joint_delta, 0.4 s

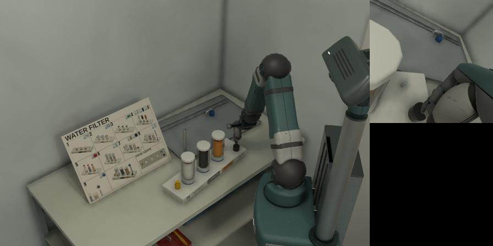R joints 69 31 126 -7 7, 244 -433 78, 3 13 -99, 26 -96 -12, 0, tips 27 49 83, 16 54 126, 6 44 77. Torso joints 691. Base. Camera 204 1141 1378, 14 -78 -61, -99 -16 -1

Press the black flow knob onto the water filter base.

R501501536411496500t494495497i501495498m500500498 B500500500
